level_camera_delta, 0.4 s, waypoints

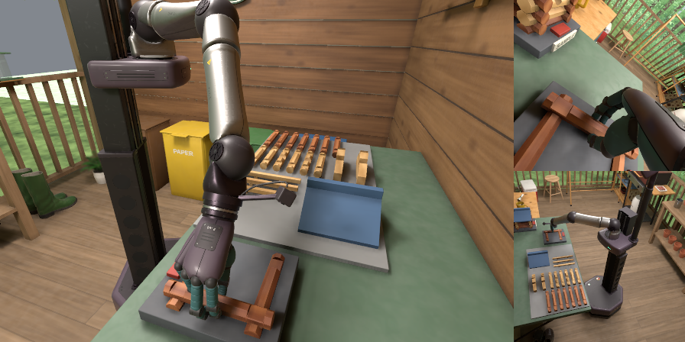R -60 388 295, 1 100 -1, -32 -1 -95, 21, tips 15 28 125, 24 64 126, 6 64 125, -10 42 56, -22 41 51. Base. Camera 438, 1 45 89, 100 -2 0

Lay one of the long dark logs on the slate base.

R500501500500500500513t500494500i500507500m500506500r500499504l501498502 B500500500
